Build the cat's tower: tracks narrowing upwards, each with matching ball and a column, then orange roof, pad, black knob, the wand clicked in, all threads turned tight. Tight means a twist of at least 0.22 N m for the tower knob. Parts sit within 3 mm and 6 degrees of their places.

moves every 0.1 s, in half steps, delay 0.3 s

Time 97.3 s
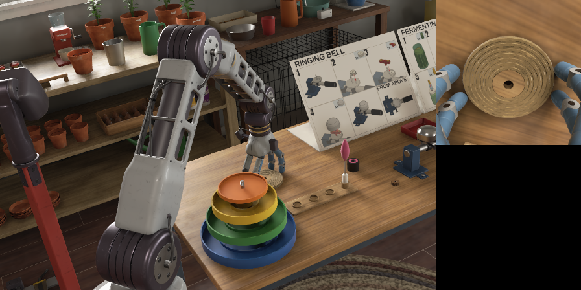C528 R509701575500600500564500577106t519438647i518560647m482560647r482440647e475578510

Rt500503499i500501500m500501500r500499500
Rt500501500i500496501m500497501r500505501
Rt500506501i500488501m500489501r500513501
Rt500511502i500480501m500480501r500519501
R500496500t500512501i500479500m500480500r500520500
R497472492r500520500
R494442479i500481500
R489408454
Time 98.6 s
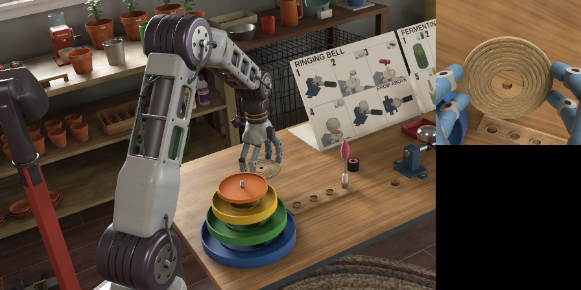C528 R507685567500600500564500577096t519443647i518554647m482555647r482443647e470568498

R469416387
R467442372
R465468367
R468488375
R474504403
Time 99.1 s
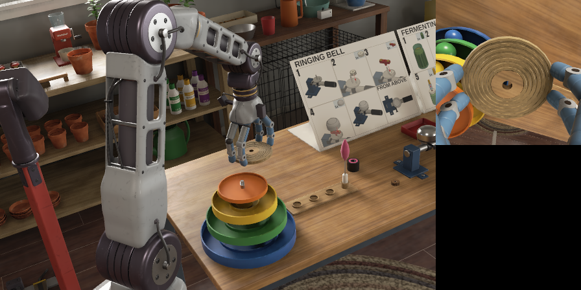C528 R500658542501600501564499577096t519443647i518554647m482555647r482443647e456554469

R483512434
R492516467
R497514488
hold
R500502500
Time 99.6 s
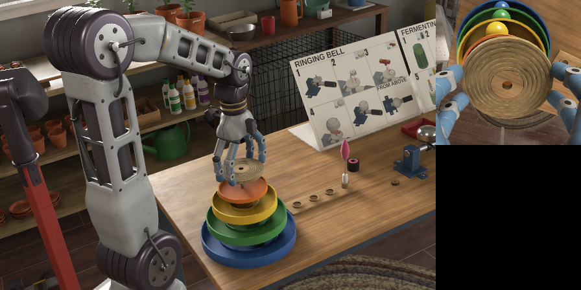C528 R494655515500600501564499577096t519443647i518554647m482555647r482443647e442550447

hold
hold
R500502500
R502506501
R502508501
R502510501
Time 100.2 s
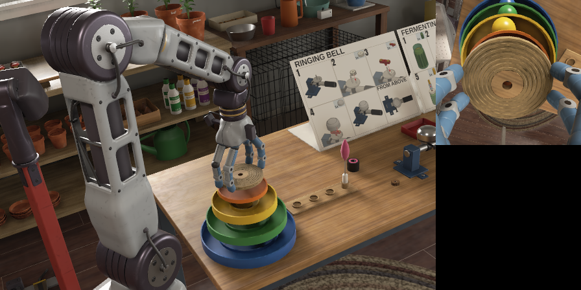C528 R493657513500600500564500577096t519443647i518554647m482555647r482443647e442550446

R500510500
R500512500
R500510500
R500512500
R500510500
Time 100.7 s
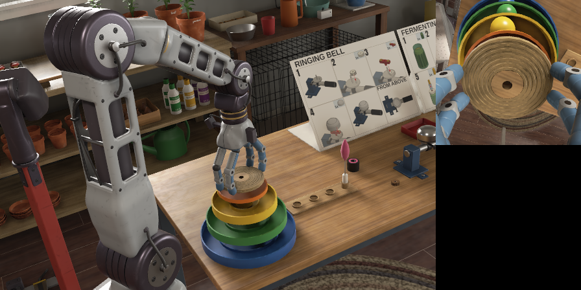C528 R494659513500600500564500577096t519443647i518554647m482555647r482443647e443550447

R500512500
R500508500
hold
hold
Rt500509501i500486501m500486501r500516501
